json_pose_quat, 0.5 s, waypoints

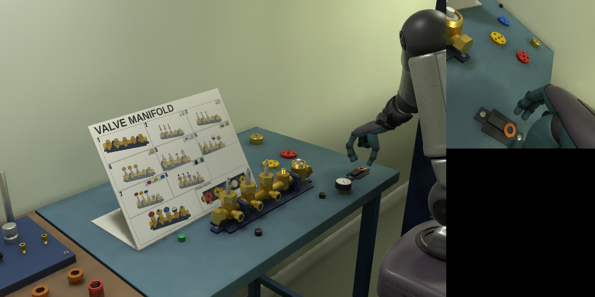R 419 -255 45, 1 0 -100, 100 0 1, 35, tips 15 22 124, 24 72 125, 6 72 125, -10 40 66, -21 39 60. Base. Camera -217 966 632, 65 -65 -38, -71 -70 -1
{"arm": {"position": [0.419, -0.255, 0.045], "rotation": [0.001, 0.709, 0.705, 0.003], "gripper": 0.035, "thumb": [0.015, 0.022, 0.124], "index": [0.024, 0.072, 0.125], "middle": [0.006, 0.072, 0.125], "ring": [-0.010, 0.040, 0.066], "little": [-0.021, 0.039, 0.060]}, "base": [0.000, 0.000, 0.000]}

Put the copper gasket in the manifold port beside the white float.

{"arm": {"position": [0.419, -0.254, 0.019]}}
